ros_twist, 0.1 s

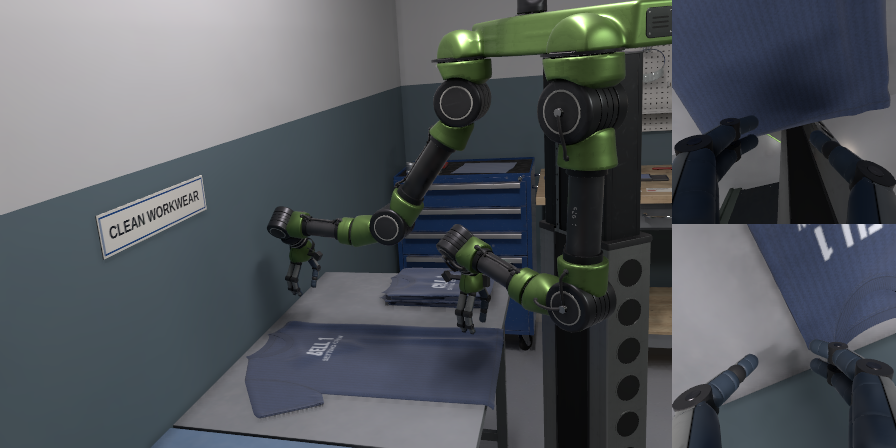R 419 -648 122, 1 -2 -100, 86 52 0, 56, tips 0 -37 145, 12 36 147, -12 36 147. L 114 -150 122, 0 0 -100, -86 -52 0, 56, tips 0 37 145, 12 -36 147, -12 -36 146. Base. Camera 889 1246 805, -29 -93 -25, -94 32 -9

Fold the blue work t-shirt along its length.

right_twist: {linear: {x: 0.000, y: 0.000, z: 0.000}, angular: {x: 0.00, y: 0.00, z: 0.00}}
right_gripper: {position: 0.056}
right_thumb: {thumb_x: 0.000, thumb_y: 0.000, thumb_z: 0.000}
right_index: {index_x: 0.000, index_y: 0.000, index_z: 0.000}
right_middle: {middle_x: 0.000, middle_y: 0.000, middle_z: 0.000}
left_twist: {linear: {x: 0.000, y: 0.000, z: 0.000}, angular: {x: 0.00, y: 0.00, z: 0.00}}
left_gripper: {position: 0.056}
left_thumb: {thumb_x: 0.000, thumb_y: 0.000, thumb_z: 0.000}
left_index: {index_x: 0.000, index_y: 0.000, index_z: 0.000}
left_middle: {middle_x: 0.000, middle_y: 0.000, middle_z: 0.000}
cmd_vel: {linear: {x: -0.005, y: 0.028}, angular: {z: 0.56}}
